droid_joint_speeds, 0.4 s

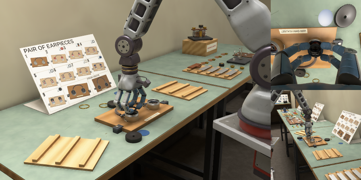R joints 59 33 120 0 28 -78, 513 -406 877, 0 0 -100, 94 33 0, 25, tips 19 -21 130, 18 19 130, -18 19 130, -18 -20 130. Torso joints 428. Camera 1047 502 1336, -49 -80 -34, -85 53 -2

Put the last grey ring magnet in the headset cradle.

[0.00, 0.05, 0.00, 0.00, -0.05, 0.00, 0.82, 0.000, 0.000, 0.000, 0.000, 0.000, 0.000, 0.000, 0.000, 0.000, 0.000, 0.000, 0.000, 0.000]
